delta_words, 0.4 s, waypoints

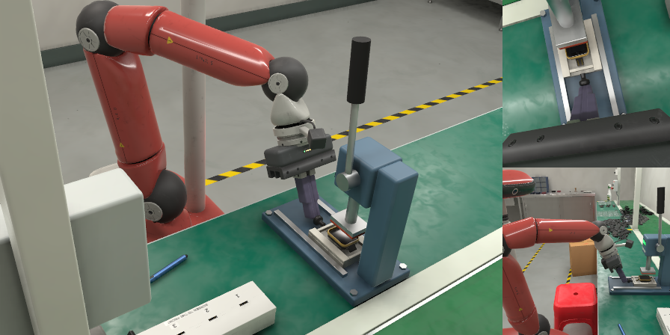R 130 609 759, 26 89 -39, -83 0 -56, 0. Camera 646, 3 57 82, 100 -4 0

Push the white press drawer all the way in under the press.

R right 7 near 9 tipaway 0
